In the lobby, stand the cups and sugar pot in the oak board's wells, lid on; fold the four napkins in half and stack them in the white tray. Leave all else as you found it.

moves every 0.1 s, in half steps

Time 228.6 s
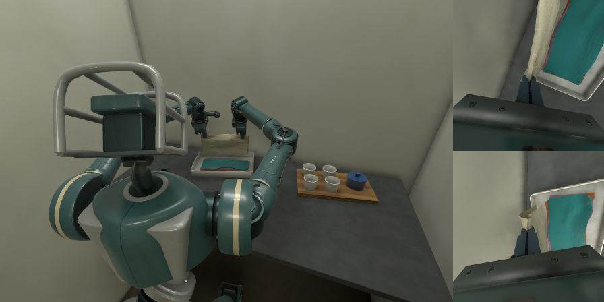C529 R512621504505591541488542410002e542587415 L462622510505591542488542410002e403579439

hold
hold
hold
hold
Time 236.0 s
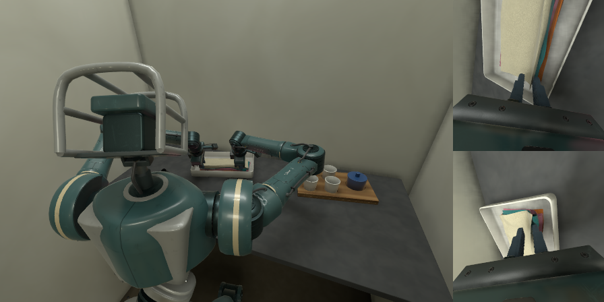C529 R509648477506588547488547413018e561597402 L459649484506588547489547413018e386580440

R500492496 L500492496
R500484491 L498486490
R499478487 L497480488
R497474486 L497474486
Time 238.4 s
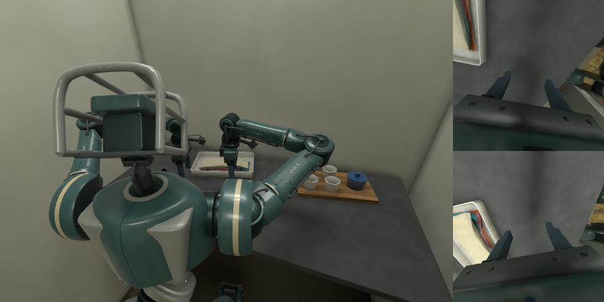C529 R498628432500600500487500401070e563586397 L448629438500600500487500401070e374570434

R500500500
hold
hold
hold
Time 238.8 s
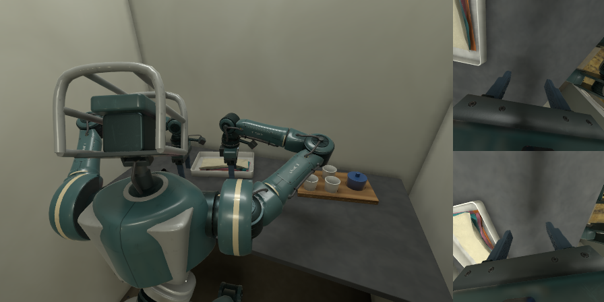C529 R498628432500600500487500401070e563586397 L448629438500600500487500401070e374570434

done
